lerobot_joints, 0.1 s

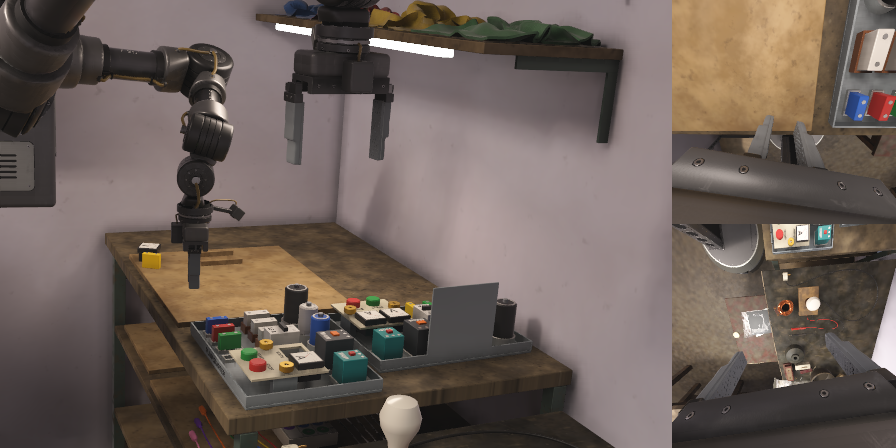R joints 153 46 -147 96 -83 38 -163, 461 -477 448, 0 0 -100, 97 26 0, 110. L joints 88 19 -118 120 -66 -16 2, 390 148 78, 1 0 -100, -11 -99 0, 30. Torso joints 843. Camera 128 -1478 628, 31 92 -25, 95 -30 7
{"right_j1.pos": 153.3, "right_j2.pos": 46.1, "right_j3.pos": -147.1, "right_j4.pos": 96.5, "right_j5.pos": -82.8, "right_j6.pos": 37.6, "right_j7.pos": -163.5, "right_grip.pos": 100, "left_j1.pos": 88.0, "left_j2.pos": 18.8, "left_j3.pos": -117.8, "left_j4.pos": 120.2, "left_j5.pos": -65.8, "left_j6.pos": -15.9, "left_j7.pos": 2.3, "left_grip.pos": 27, "t1.pos": 842.9}

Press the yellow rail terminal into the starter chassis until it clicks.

{"right_j1.pos": 153.3, "right_j2.pos": 46.1, "right_j3.pos": -147.0, "right_j4.pos": 96.6, "right_j5.pos": -82.8, "right_j6.pos": 37.6, "right_j7.pos": -163.3, "right_grip.pos": 100, "left_j1.pos": 88.3, "left_j2.pos": 29.5, "left_j3.pos": -119.9, "left_j4.pos": 125.5, "left_j5.pos": -64.8, "left_j6.pos": -18.9, "left_j7.pos": -8.0, "left_grip.pos": 27, "t1.pos": 843.0}
